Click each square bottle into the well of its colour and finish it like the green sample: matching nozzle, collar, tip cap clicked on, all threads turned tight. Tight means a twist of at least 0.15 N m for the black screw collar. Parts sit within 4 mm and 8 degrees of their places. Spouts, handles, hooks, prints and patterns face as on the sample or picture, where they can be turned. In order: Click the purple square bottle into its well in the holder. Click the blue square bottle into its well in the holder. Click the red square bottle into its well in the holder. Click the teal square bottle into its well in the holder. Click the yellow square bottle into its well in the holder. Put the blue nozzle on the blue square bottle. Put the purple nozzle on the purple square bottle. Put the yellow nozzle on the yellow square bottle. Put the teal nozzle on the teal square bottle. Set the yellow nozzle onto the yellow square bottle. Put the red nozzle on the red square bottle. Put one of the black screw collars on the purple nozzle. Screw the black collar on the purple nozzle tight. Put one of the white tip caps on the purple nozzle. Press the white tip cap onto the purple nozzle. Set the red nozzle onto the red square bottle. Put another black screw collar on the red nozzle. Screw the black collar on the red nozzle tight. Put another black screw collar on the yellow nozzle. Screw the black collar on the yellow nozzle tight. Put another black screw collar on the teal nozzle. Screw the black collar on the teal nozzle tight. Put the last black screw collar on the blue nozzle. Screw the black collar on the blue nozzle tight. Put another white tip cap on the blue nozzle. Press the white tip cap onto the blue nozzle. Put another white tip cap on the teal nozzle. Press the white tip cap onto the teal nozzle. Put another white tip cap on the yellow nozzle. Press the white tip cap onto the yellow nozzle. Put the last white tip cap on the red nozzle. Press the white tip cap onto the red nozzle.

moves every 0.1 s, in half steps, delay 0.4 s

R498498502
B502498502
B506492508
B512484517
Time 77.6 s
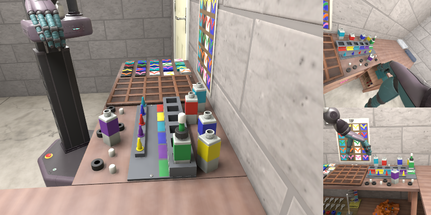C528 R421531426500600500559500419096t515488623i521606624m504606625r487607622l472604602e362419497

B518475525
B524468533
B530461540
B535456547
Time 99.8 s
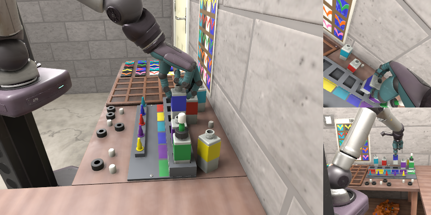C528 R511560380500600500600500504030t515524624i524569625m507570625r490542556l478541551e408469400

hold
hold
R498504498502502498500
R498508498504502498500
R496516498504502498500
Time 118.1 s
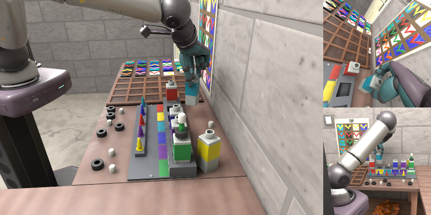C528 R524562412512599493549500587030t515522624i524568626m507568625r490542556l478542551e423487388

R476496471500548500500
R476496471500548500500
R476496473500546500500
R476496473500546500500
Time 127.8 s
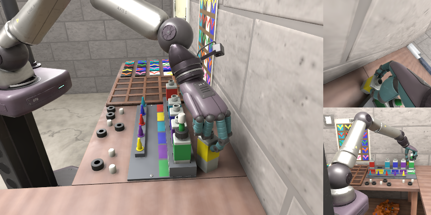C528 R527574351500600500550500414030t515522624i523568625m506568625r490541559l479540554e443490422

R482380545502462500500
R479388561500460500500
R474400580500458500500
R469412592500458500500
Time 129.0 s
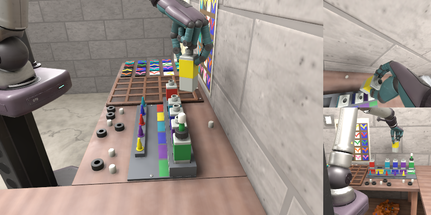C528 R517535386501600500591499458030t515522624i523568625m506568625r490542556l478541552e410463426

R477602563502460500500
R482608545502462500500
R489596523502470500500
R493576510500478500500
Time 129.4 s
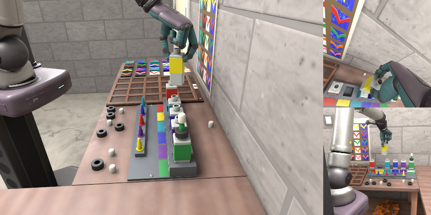C528 R512544405500600499598500482030t515522624i523568625m506568625r490542556l478541552e404460427

R496544502500488500500
hold
hold
hold
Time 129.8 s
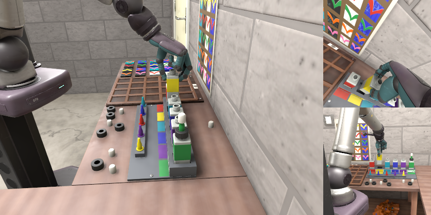C528 R510559410500600500600500500030t515522624i523568625m506568625r490542556l478541552e407462422

R498504500500498498500
R500510500
R500516500498498498500
R500518498
R498524498
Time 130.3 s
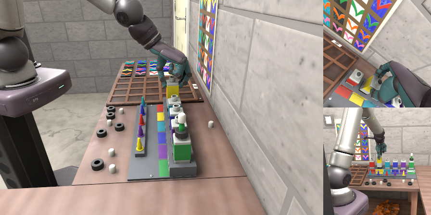C528 R510563411500600500600500503030t515522624i523568625m506568625r490542556l478541552e409463418

R498528498
R498522500
hold
Rt501521495i500490498r500501500l500501499
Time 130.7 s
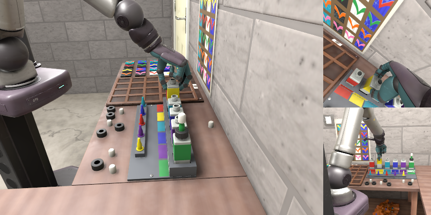C528 R510566411501600499600499505030t515522624i523568625m506568625r490542556l478541552e410464418

hold
hold
R498506498t502525493i498488497m499488495
R498514498t504537486i497481494m499482492l500500501
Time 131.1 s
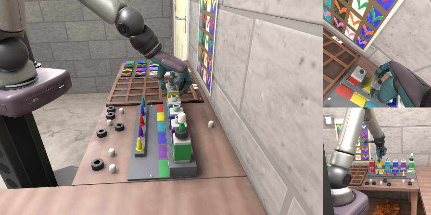C528 R510570411501600499600499505030t515522624i523568625m506568625r490542556l478541551e412465416

R498524498t504541483i497480493m499480491
R498530500t505542483i497478493m499479491
R498534500l501500500
R498544500
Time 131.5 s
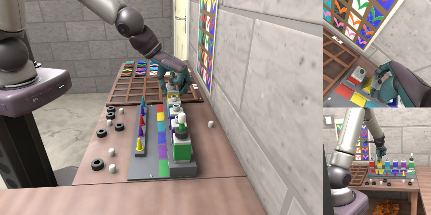C528 R510570411501600499600499505030t515523624i524568626m506568625r490543556l478542551e412465416

R496544500
hold
R496540500
hold
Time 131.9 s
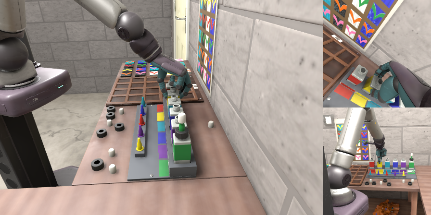C528 R510572410501600499600499504029t514523624i524567625m506568625r490543556l478542551e414466415

hold
R496520500t505540484i498482493m500484494
R496504498t505538486i498483494m500485495
R496496500t504536487i498484494m500486495
R496492500t504535488i497485495m499486495
Rt503534489
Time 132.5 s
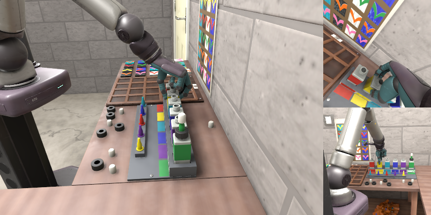C528 R510573411502600498600498504029t514521624i524566625m506566623r490543556l478542551e415467415

Rt503533489m499487495
Ri499485496
Rt503532490
hold
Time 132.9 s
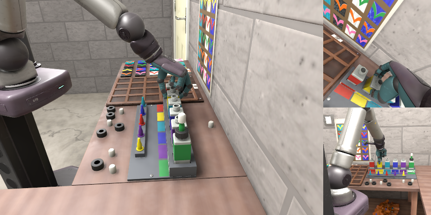C528 R510573410501600499600499504030t515521624i524566625m507566624r490543556l478542551e414466415

Rt502524494i498489497m499490497
R496494500500498502500t501508499i499496499m500496499
Rt500499500i500501500m500501500
Rt500497500i500503500m500503500
R496490500500500500500t500495500i500505500m500504500
R496468498502502500500t500493499i500510499m500510500r500498503l500498503
R492444498t500497499m500508500r500497504l500499503
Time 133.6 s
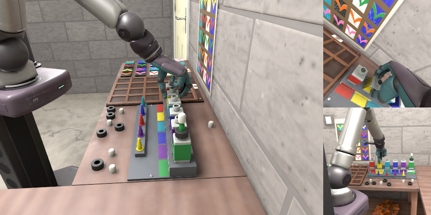C528 R510573410501600499600499505032t515520625i524567626m506567625r490543556l478542551e413466415

R472430498502502500500i500504500m500504500r500498507l500499504
R450434497t501502500
R442464495r500500504
R450494497r500500502l500500502
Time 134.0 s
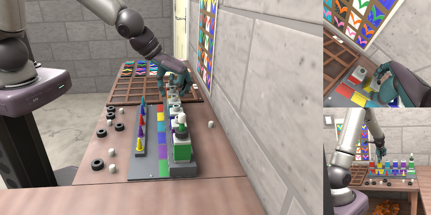C528 R510570411500600499600500505046t514515624i524575625m506575625r490542558l478541553e412465416

R470510498r500500502
R486508499
Rl501500501
R496500500
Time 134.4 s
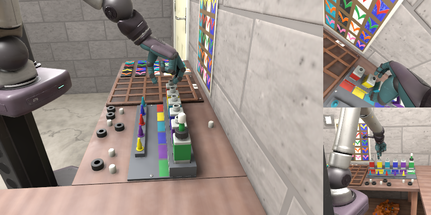C528 R502560410501600500600499504046t515516624i524577626m506577625r490540564l478541556e403461419

hold
Rl500499501
Rt500497501i499504501m500496499
Rt500489502i497514502m499480488
Rt500479501i495522500m499472472
Rt500477498i494522497m500474458l501500501
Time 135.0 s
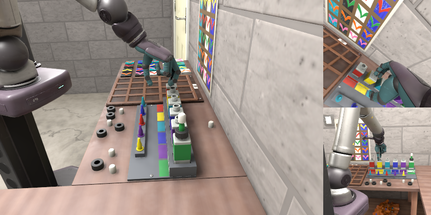C528 R500562410500600500600500504046t515516624i524577626m506577625r490540566l479540558e401460419

Rt500483497i494513496m501487465
Rm501495483
Rt500497499m500499493
Rm500500496
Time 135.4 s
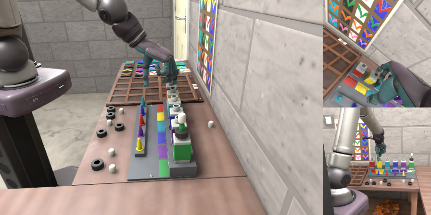C528 R500562410500600500600500504062t515496625i519600626m505548595r490540566l478539559e401460419

Rt500505501i500495500
R490496499500498500500t500517501i500489500
R482492499500494500500t500516501
R470496498500492500500t500512500i500495498
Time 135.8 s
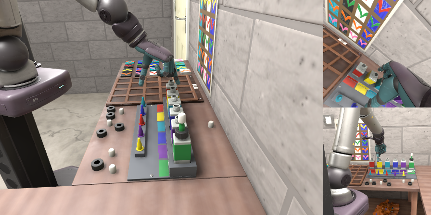C528 R500562410500600500600500504069t515488623i515601625m506543576r490540566l479539560e401460419

R464502496500490500500t500512500i500492499
R460512496500488500500t500513500i500487500
R458518498500486500500t500512500i500487500
R458524498502484500500t500510500i500489500
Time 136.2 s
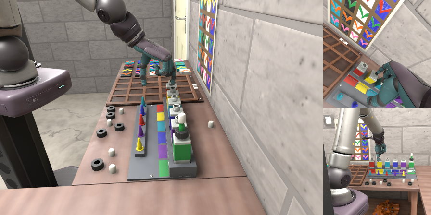C528 R498561410500600500600500506048t515504624i515590626m506544574r490540566l479539560e400460419

R460530498502484500500t500504499i500494499l500500499
R466536498502486500500t499500500i500497500l500499500
R472538498500486500500t500500499i500498500
R478536499500488500500t501511498i501488498m500500498r500500498l500500499
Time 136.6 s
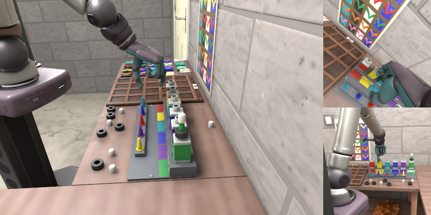C528 R491564410500600500599500514025t515519624i515575625m506544574r490540566l479539560e395459415

R482534499500488500500t500502500i499499500m500500501r500500501l500501500
R488528499500490500500t500508499i500493499m500500499r500500499l500500499
R492524498500492500500t500496501i499505501m500500501r500500501l500500501
R496520500500494500500
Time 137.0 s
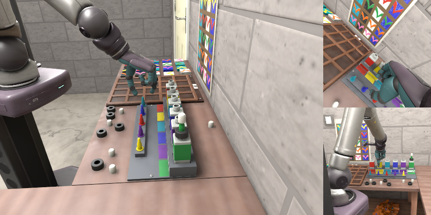C528 R486570410500600500597500523018t515523623i516569625m506543573r490540565l479539559e394461409

R496518500500494500500
hold
hold
R498500500
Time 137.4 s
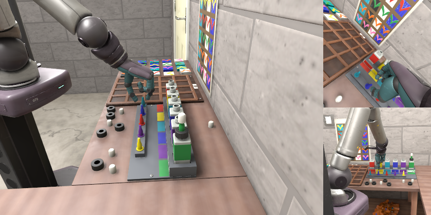C528 R485575409500600500596500528015t515526623i515568625m506543573r490540566l478539559e395462405

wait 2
R498516500t500504500i500496500
R498530500
R498542500t500504500i500496500
R498540500t500503500i500496500
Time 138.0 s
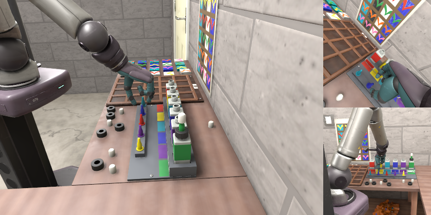C528 R484577409500600500596500530019t515522624i515571625m506543574r490540566l478539560e396464402

R498528500t500503500i500496500
R498516500t500503500i500496500
Rt499503500i500496500
R498502500t499503500i500496500
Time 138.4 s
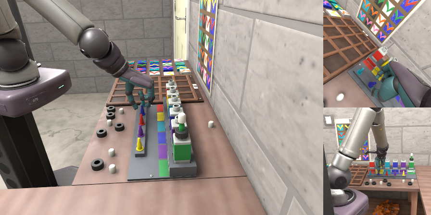C528 R485583409500600500596500530013t515527624i515566625m506543574r490540566l478539560e399467398

Rt499503500i500495500
R498500500t500498500i500495500
Ri500495500
Ri501495500
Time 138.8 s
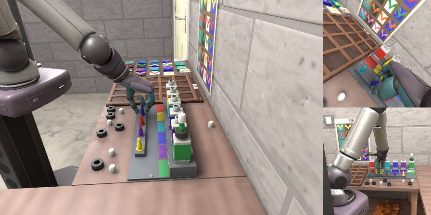C528 R485585409500600500596500530007t515530624i516562625m506543574r490540566l478539560e400468396

Ri501495500
Rt501503500i501497499
Rt501508499i501493497m500500498r500500498l501500498
Rt501512497i501490495m500500497r500500497l501500497
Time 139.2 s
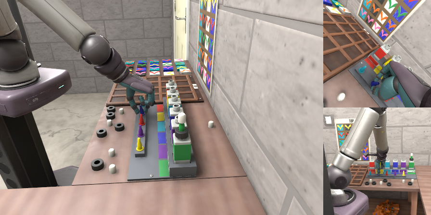C528 R485585409500600500596500530005t515529624i516557626m506543574r490540566l478539560e400468396

R498488498i502490496m500500497r500500497
R502460496t501511497i502488496m500500497r500500497l501500497
R511432485m500500497r500500497
R526412470m500500497r500500497l500500498
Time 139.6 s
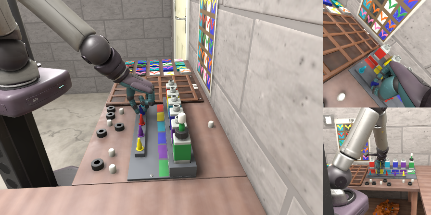C528 R485585409500600500596500530003t515531624i516555625m506543573r490540565l479539559e400468396

R541408452m500500497r500500497l500500498
R557414437
R564424428m500500497r500501497l500501498
R570434424
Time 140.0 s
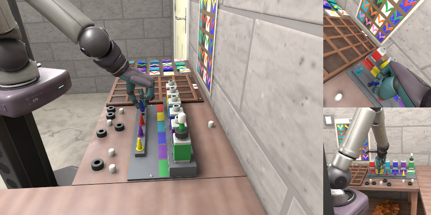C528 R486578408500600500596500530002t515532624i516554625m506543569r490540561l479539555e398465399

R572442420m500500497l500501498
R572452418
R564470424m500501498r500501499l500501499
R549494443
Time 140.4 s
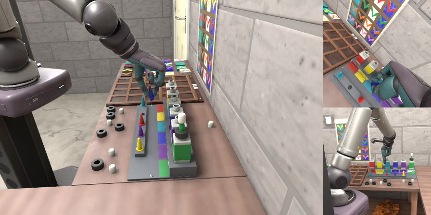C528 R497562396500600500596500530002t515532624i516554625m506544565r490540558l479540552e399464403

R532510462
Rr499502499
hold
hold
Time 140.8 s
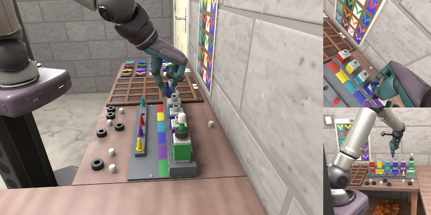C528 R508556383500600500596500530002t515532624i516554625m506545563r490541556l478541551e406470397

R498500500
hold
R500502500498500502500
R504508502499500512500
R506512504499500518500
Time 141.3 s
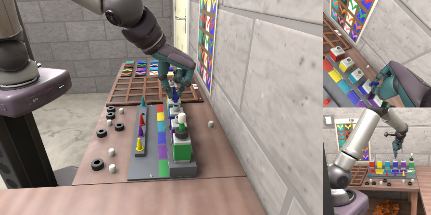C528 R510558380500600500596500530002t515532624i516554625m506545563r490543556l478541551e408472396

R506516504
R502516502
R498516502
R496514500
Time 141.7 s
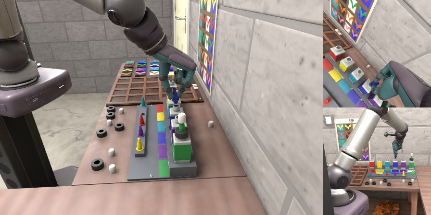C528 R511559381495600500595505530002t515532624i516554625m506545563r490543556l478541551e411473396

R498508500
hold
hold
hold
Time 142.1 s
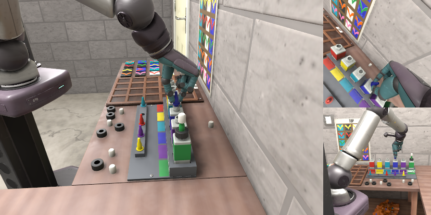C528 R511562381491600500595508530002t515532624i516554625m506545563r490543556l478541551e414474396

Rt501506499i501493498
R498498500500498500500t500501500i500499500
Rt500498500i500502500
R498492500500500498500t500496500i500503500
R496468500499504490500t500492500i499511499m500500502r500499501l500499501
R490440501501508482500t501488500i499516499r500499502l501498503
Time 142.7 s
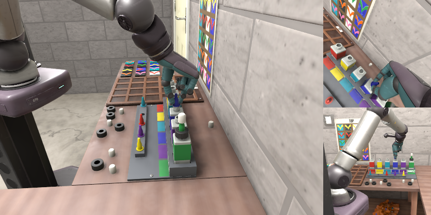C528 R511563381492600500595508530003t515532624i516554626m506545563r490543556l478541551e414474396

R470422500499512484500t501494500i499513500m500499507r500498506l501498505
R448428499499514490500t500499500m500499504r500499504
R428472496500518496500m500500506
R416526495502518500500m500500502r500498503l500500502
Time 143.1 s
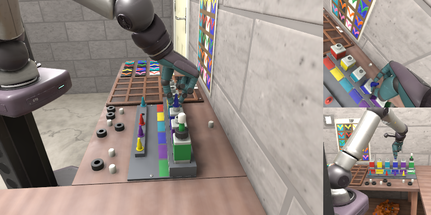C528 R512562381493600500595507530009t514527624i516559626m506545563r490543556l478541551e413474396

R416570495502518500500t500501500m500500502r500498503
R424590494500518500500m500500502r500499503l500500502
R434596496500518500500
R444596497500516500500m500500502r500501501l501500502
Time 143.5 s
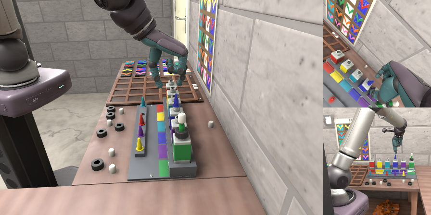C528 R505550380501600499598500522021t515521624i515572626m506544569r490541561l479539556e402466401

R458582498500514502500m500500502r500501501
R472564498500510500500m500500502r500501501
R486536499500506500500
R492518500
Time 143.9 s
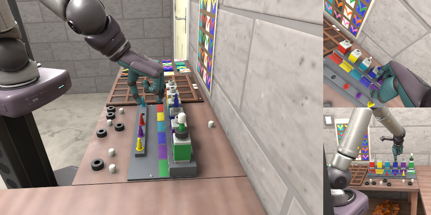C528 R490566380501600500600499510020t515522624i515572626m506544572r490539564l478539558e395464400

hold
hold
hold
R498512498t500505500i500494500
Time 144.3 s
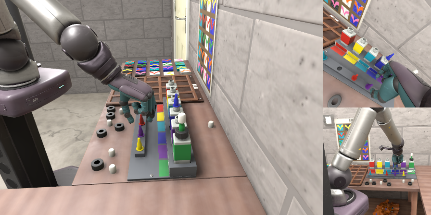C528 R486576379500600500600500504020t515522624i515572626m506543574r490540566l479539559e396466396

R498528498
R498540498t500505500i500494500
R498538500t500504500i500494500
R498526500498500500500t500504500i500494500
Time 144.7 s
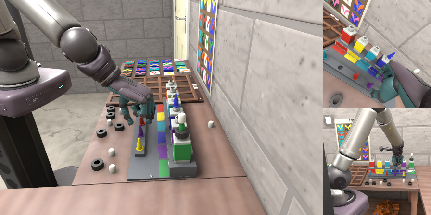C528 R486577379500600500600500504018t515523624i515571626m506543574r490540566l479539560e396466396

R498514500t500504500i501494500
Rt500504500i501493500
R498502502t500504500i501494500
Rt500504500i501493500
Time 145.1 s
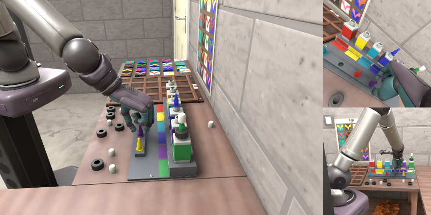C528 R486584379500600500600500504008t515529624i515562626m506543574r490540566l479539560e398470391

R498502502t500501500i500496499
Rt500505498i501492497m500500499r500500499l500500499
Rt501509497i502488495m500500497r500500497l500500497
R498500500t501512496i502487495
